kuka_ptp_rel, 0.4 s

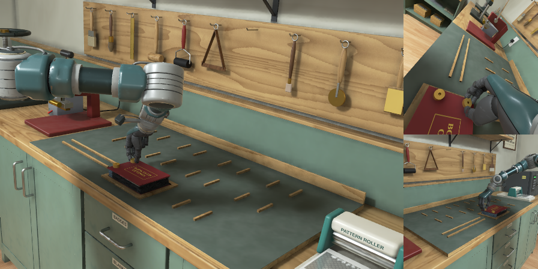R joints 91 74 -117 102 105 -30 -31, 498 -279 68, 0 1 -100, 70 72 1, 11, tips 13 35 123, 25 62 125, 5 60 124, -9 41 58, -21 40 52. Torso joints 709. Base. Camera -762 -842 612, 92 24 -31, 28 -96 6

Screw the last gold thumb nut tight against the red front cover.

PTP_REL {A1 1.62, A2 1.11, A3 -2.81, A4 8.12, A5 -40.24, A6 -0.78, A7 54.98}
GRIP(0.0)
SET_thumb({thumb_x 1.0, thumb_y 0.1, thumb_z -0.2})
SET_ring({ring_x -0.9, ring_y 0.7, ring_z -0.7})
